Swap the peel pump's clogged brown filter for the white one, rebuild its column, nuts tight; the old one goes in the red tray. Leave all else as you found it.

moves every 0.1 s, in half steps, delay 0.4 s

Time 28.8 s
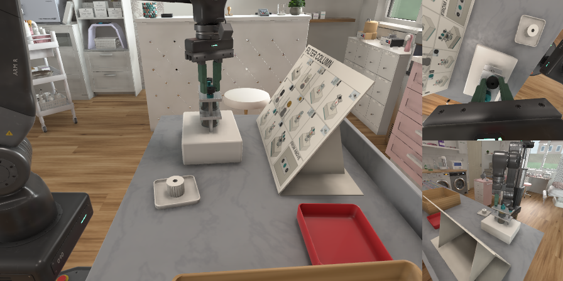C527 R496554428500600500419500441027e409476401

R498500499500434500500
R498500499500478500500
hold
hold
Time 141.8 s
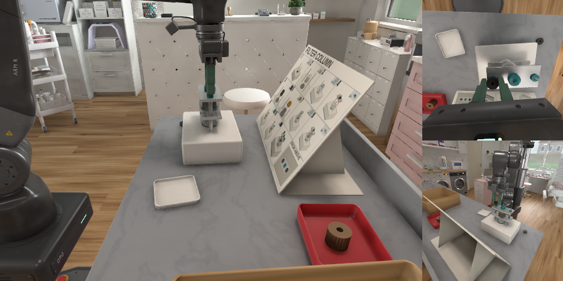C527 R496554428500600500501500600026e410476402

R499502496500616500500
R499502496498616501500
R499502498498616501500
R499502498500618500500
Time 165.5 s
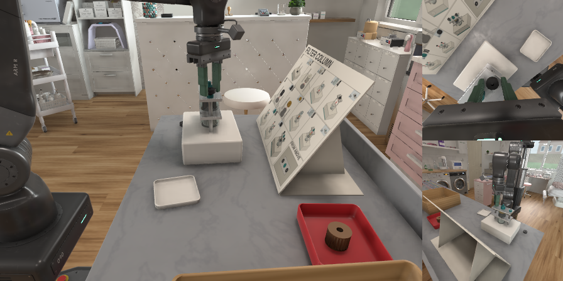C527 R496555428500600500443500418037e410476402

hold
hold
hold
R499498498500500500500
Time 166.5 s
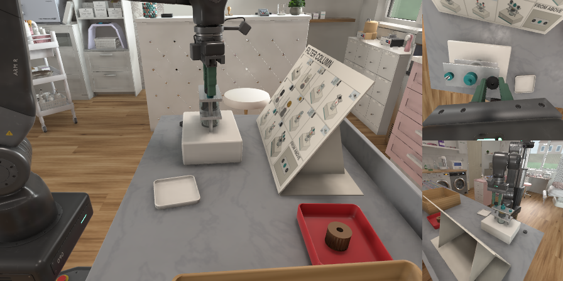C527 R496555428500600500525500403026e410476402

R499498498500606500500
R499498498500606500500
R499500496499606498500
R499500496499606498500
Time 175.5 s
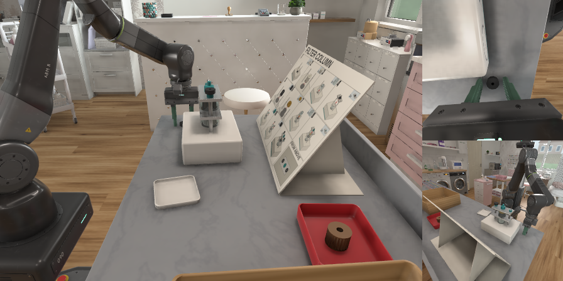C527 R472600477500600499400500493045e414487430

hold
hold
hold
hold
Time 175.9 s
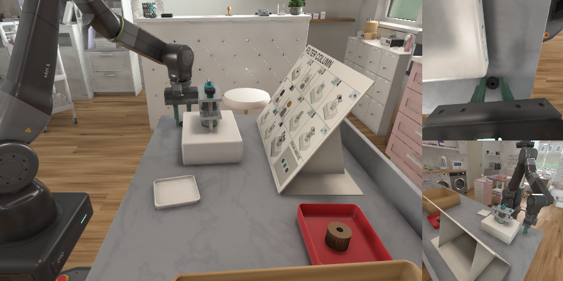C527 R472600477500600500400500493027e414487430

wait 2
R498478499
R498452499
R499424498
R500404500
R499390498
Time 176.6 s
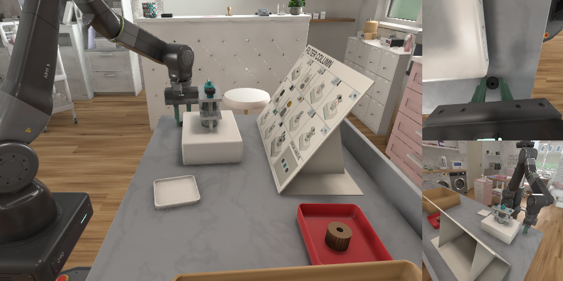C527 R472600477500600500400500493027e414487430

R501386496
R507388489498504501500
R515392481498508501500
R528402469500512500500
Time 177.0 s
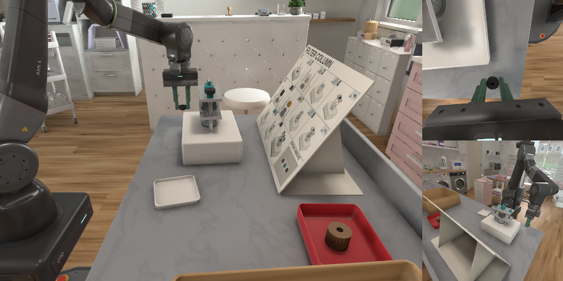C527 R472582477500600500400500493027e409482424

R543416454500516500500
R556440437500522500500
R566466428500528500500
R564490429500528500500
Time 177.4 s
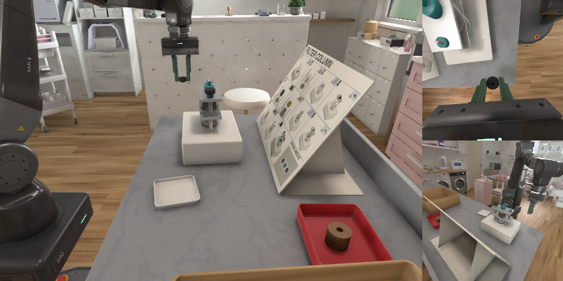C527 R474557474500600500400500497027e405479417

R554508438500524500500
R535520458499514498500
R517526480499506498500
R504518493
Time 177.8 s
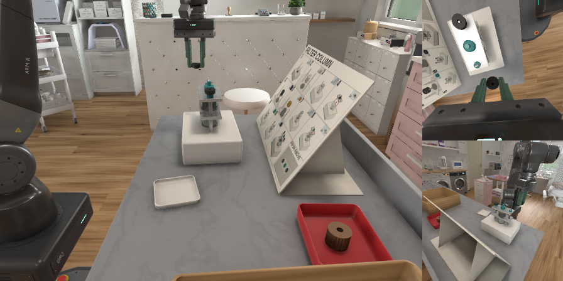C527 R487546461500600500401500516027e408478413

R499506496500502500500
hold
hold
hold
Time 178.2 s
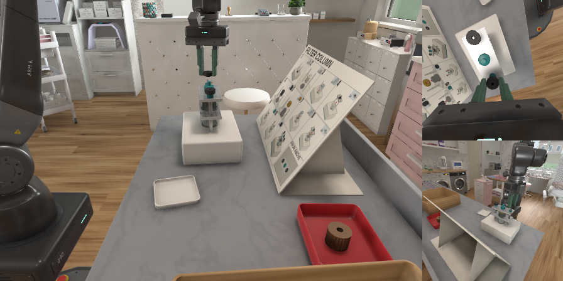C527 R495551453500600500403500525027e413479411

R498502499
R498506499
R498508499
R498508499
R498510499
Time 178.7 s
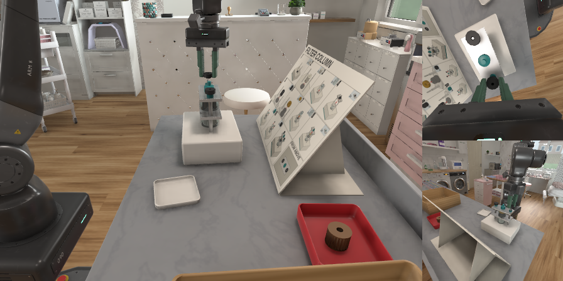C527 R494551453500600500403500526027e413479411

R499508498
R499504498
R499500498
hold
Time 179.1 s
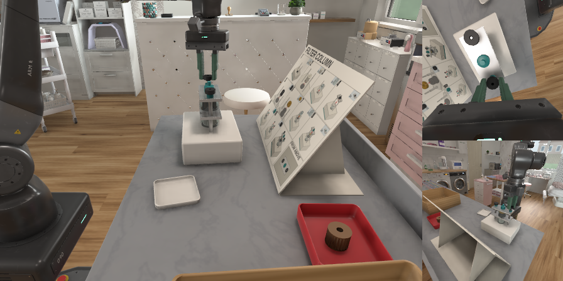C527 R494553453500600500403500526027e413480412

hold
R499502498500550500500
R499502498500600500500
R499502498500614500500
R499502498500616500500
R499502498500618500500
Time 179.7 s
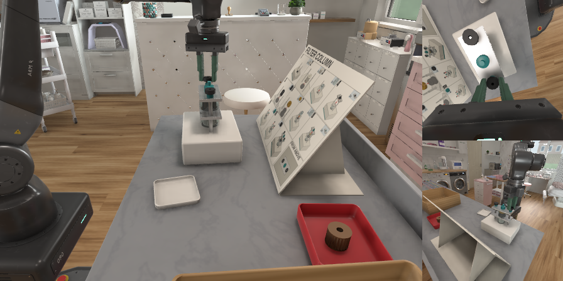C527 R494554453500600500403500526027e413480412

R499502498500618500500
R501502498500618500500
R501502498500618500500
R501502498500618500500
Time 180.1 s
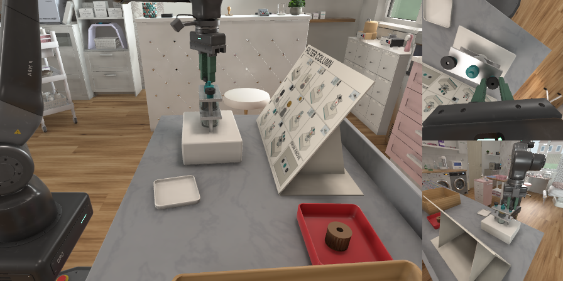C527 R494554453500600500452500588027e413480412

R501502496500618500500
R501502496498618501500
R501502496498618501500
R499502496500618500500
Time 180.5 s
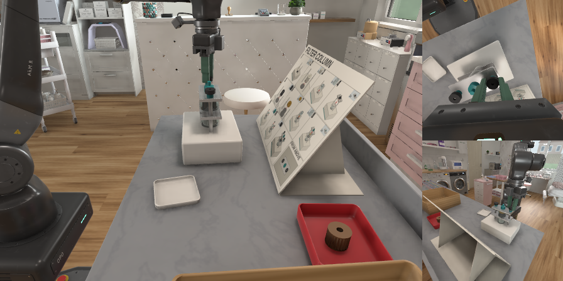C527 R494554453500600501538500592027e413480412

R499502496500618500500
R499502496498618501500
R499502496498608501510
R499502496500568500500
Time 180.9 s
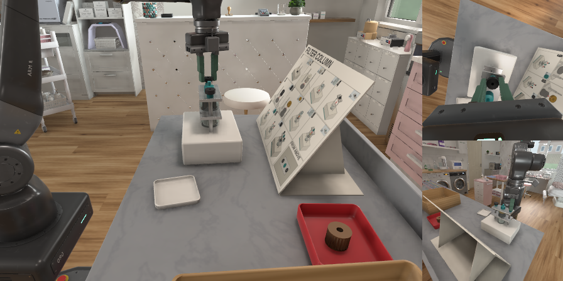C527 R494554453500600501596500528027e413480412

hold
hold
hold
hold
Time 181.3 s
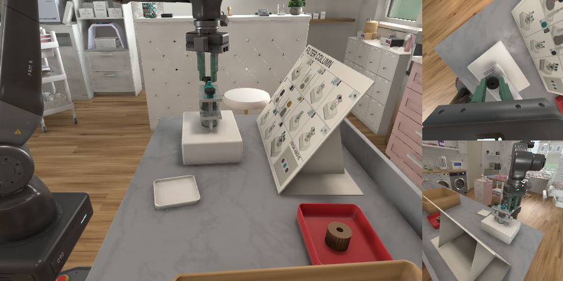C527 R494554453500600500583500445027e413480412

R498498499500492500500
R499498498500452500500
R499498498500406500500
R497498497500386500500
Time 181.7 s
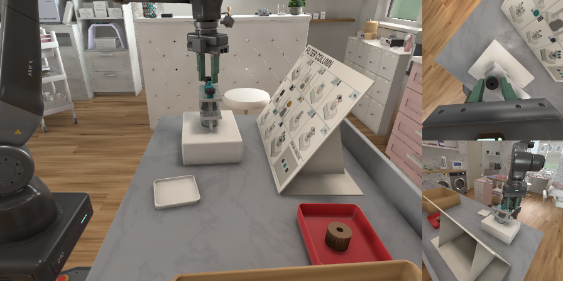C527 R494555453500600500577500436037e413480412

R497498497500384500500
R498498499500384500500
R499498498500384500500
R499498498500384500500
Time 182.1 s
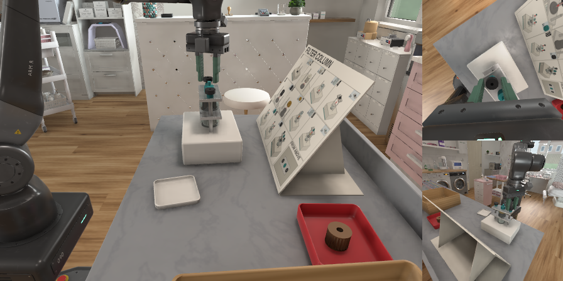C527 R495555453500600500595500469037e413480412

R498498499500384500500
R498498499501384502500
R498498499501384502500
R499500496500382500500
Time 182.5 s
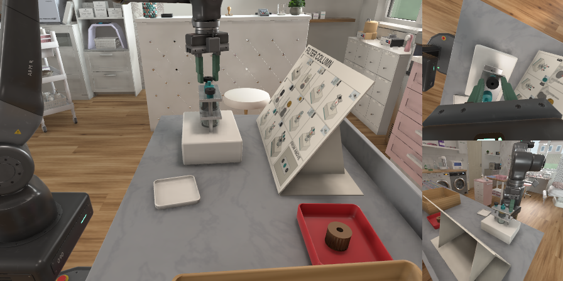C527 R494555453500600500584500554037e413480412

R497500497500382500500
R498498499500384500500
R498498499500384500500
R499498498500384500500
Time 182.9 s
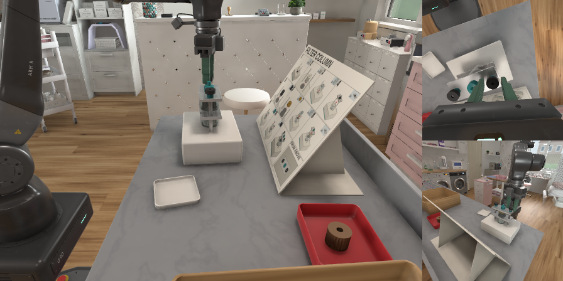C527 R494555453499600500510500599037e413480412

R499498498500384500500
R498498499500384500500
R497498497500384500500
R499498496500384500500
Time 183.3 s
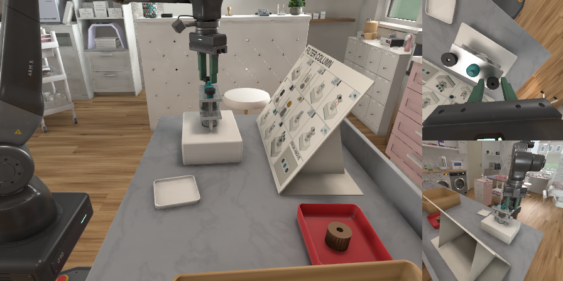C527 R494555453500600500428500570037e413480412

R499498498500382500500
R498498499500382500500
R498498499500384500500
R498498499500384500500
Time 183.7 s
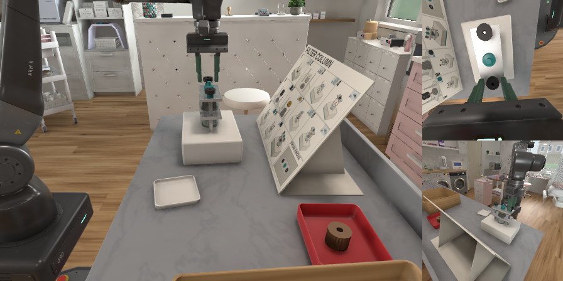C527 R494555453500600500401500488037e413480412

R499500498500384500500
R499500498500384500500
R499498498501392502463
R498498499501434502500
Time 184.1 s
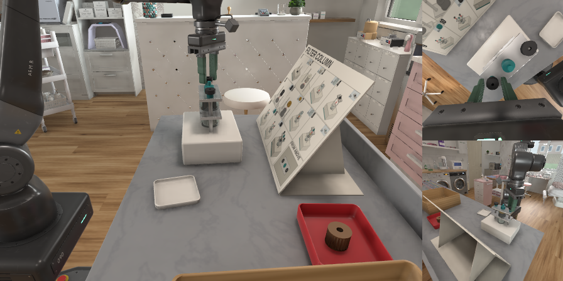C527 R494555453500600499448500415037e413480412

R497498497502478499500
hold
hold
R499498496500500500500
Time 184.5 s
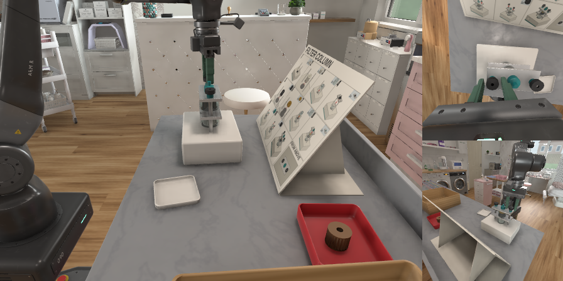C527 R494555453500600500532500405037e413480412

hold
hold
R499498496500550500500
R499498496500600500500
R499498496500616500500
